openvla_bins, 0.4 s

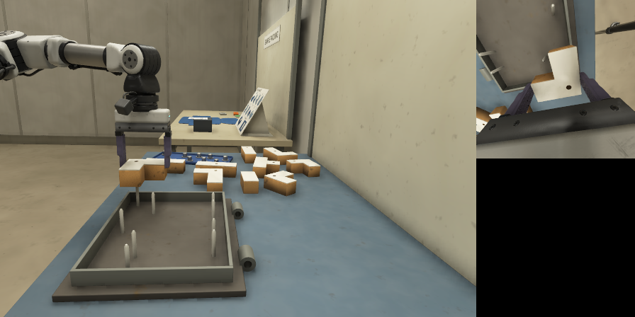R -213 8 710, -3 97 24, -100 -1 -9, 88. Base. Camera 316, 3 -97 -25

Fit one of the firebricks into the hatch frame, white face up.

127 132 128 128 128 128 181 128 128 128
